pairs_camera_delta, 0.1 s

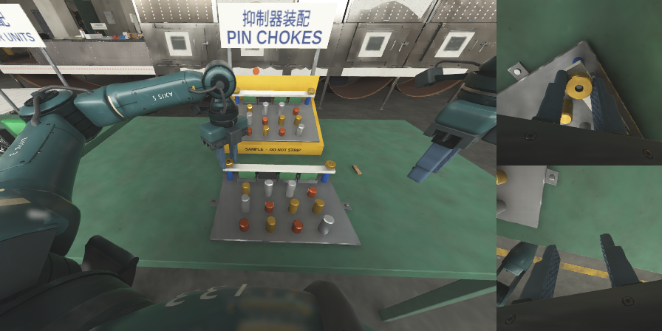R 321 7 297, 1 77 64, 89 -29 34, 46. L -56 -12 464, 0 76 65, 73 -45 52, 27. Base. Head 23 40. Camera 1217, 0 -77 -64

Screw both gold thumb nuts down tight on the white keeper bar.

R: position x=-23 y=-12 z=+33 rotation rx=+0.5 ry=-13.8 rz=-11.6 | L: grip=-27 | base forward=+0 left=+0 turn_left=+0.0
